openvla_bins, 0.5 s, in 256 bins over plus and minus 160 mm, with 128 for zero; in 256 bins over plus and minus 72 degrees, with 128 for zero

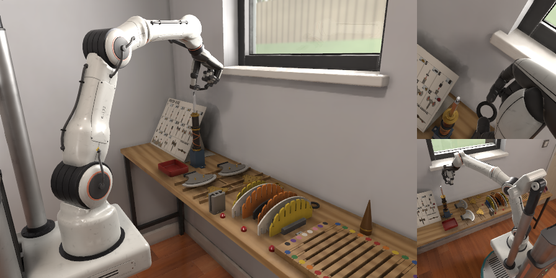R -27 -215 1342, -10 91 41, 69 -23 69, 19, tips 24 39 154, 24 94 156, 9 64 89, -14 61 80, -31 59 72. Base. Camera 555, -4 -96 -29

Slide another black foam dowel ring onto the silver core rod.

113 122 148 130 124 129 7 128 128 128 128 128 128 128 128 128 128 128 128 128 128 128 128 128 128
